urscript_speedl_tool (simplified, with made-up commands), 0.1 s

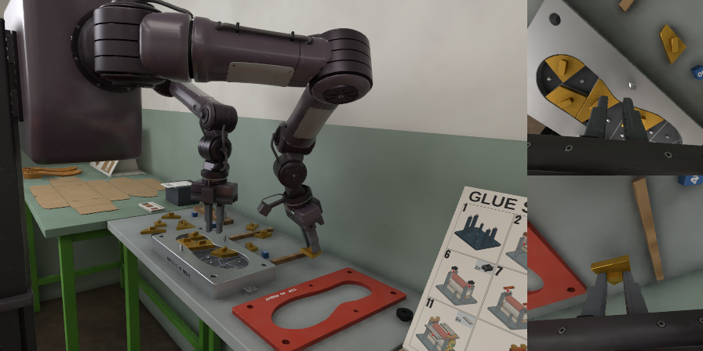R 133 342 892, 33 93 18, -36 -5 93, 19. L -118 322 939, 0 100 0, 96 0 -28, 17. Base. Camera 399, 1 19 98, 100 -3 0

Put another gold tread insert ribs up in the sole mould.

right: speedl(in_tool([0.169, 0.000, -0.098, 0.48, 0.24, 1.23]), a=5)
right: rq_move(254)
left: speedl(in_tool([0.193, -0.156, -0.009, -0.01, -0.01, -0.78]), a=5)
left: rq_move(189)
set_base([0.000, 0.000, 0.00])
